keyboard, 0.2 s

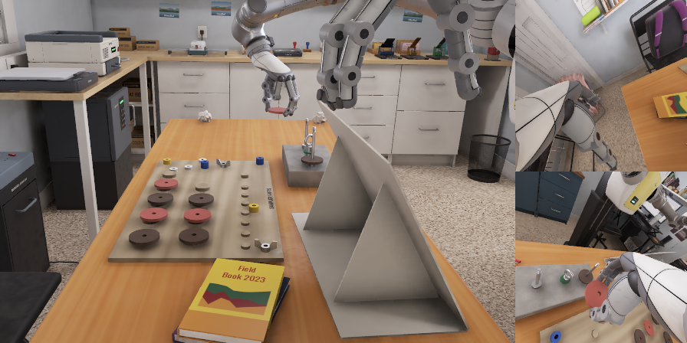R 61 269 1238, -1 100 0, 72 1 -69, 50, tips 13 17 134, 26 84 136, 7 83 135, -11 46 60. L 120 64 393, 0 100 0, 96 0 28, 104, tips 9 10 133, 25 -112 135, 6 -113 135, -11 -113 131. Base. Camera 453, 1 34 94, 100 -2 0

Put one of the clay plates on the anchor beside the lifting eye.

R> d32 r2 w24 q8 x15 thumb 0 1 0
